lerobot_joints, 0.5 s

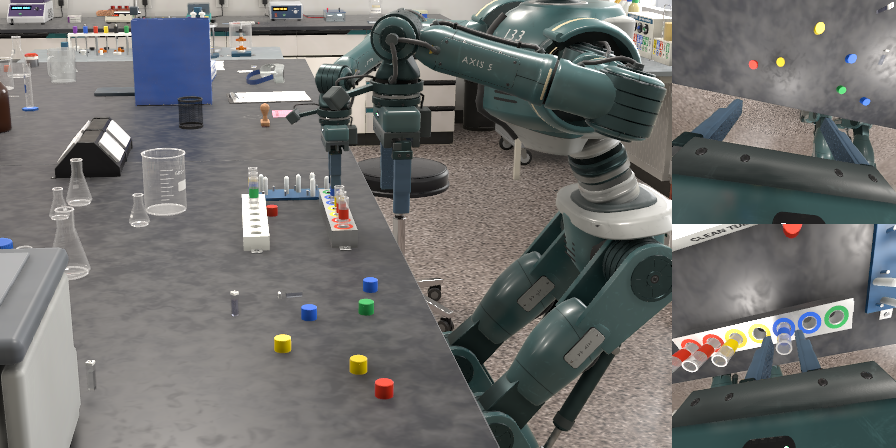R joints 90 61 -104 116 -96 78 -124, 395 -262 84, 0 0 -100, 0 -100 0, 31. L joints 106 83 -90 101 95 -105 18, 387 458 253, 0 -1 -100, -1 -100 1, 110. Torso joints 297. Base. Camera 600 1770 613, -10 -95 -29, -99 10 0
{"right_j1.pos": 89.7, "right_j2.pos": 61.4, "right_j3.pos": -104.0, "right_j4.pos": 116.3, "right_j5.pos": -96.4, "right_j6.pos": 77.5, "right_j7.pos": -124.3, "right_grip.pos": 28, "left_j1.pos": 106.1, "left_j2.pos": 82.8, "left_j3.pos": -90.3, "left_j4.pos": 101.0, "left_j5.pos": 95.4, "left_j6.pos": -104.8, "left_j7.pos": 18.5, "left_grip.pos": 100, "t1.pos": 296.6, "forward.pos": 0.0, "left.pos": 0.0, "turn_left.pos": 0.0}

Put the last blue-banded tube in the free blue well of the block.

{"right_j1.pos": 93.8, "right_j2.pos": 58.3, "right_j3.pos": -99.6, "right_j4.pos": 106.4, "right_j5.pos": -89.7, "right_j6.pos": 83.5, "right_j7.pos": -132.0, "right_grip.pos": 28, "left_j1.pos": 106.0, "left_j2.pos": 82.7, "left_j3.pos": -90.3, "left_j4.pos": 101.0, "left_j5.pos": 95.4, "left_j6.pos": -104.8, "left_j7.pos": 18.5, "left_grip.pos": 100, "t1.pos": 296.6, "forward.pos": -0.1, "left.pos": 0.2, "turn_left.pos": 0.0}
